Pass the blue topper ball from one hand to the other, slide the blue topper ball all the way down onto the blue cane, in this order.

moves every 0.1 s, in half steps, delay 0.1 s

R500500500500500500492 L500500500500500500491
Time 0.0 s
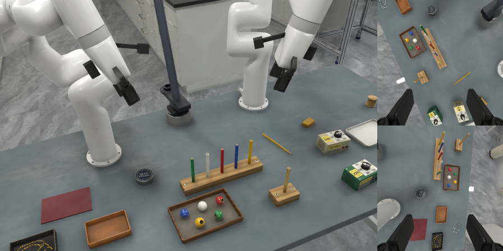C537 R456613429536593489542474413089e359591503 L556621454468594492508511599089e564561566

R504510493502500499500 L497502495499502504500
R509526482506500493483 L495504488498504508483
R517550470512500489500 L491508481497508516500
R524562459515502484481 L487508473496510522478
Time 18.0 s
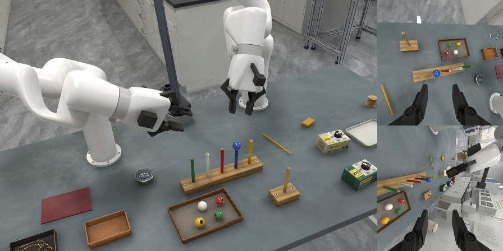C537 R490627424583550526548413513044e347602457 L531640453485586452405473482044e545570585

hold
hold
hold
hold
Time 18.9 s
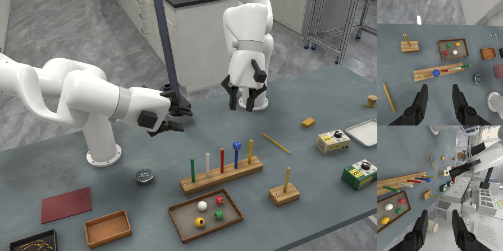C537 R490627424583550526548413513044e347602457 L531639453485586452405473482044e545570585

done
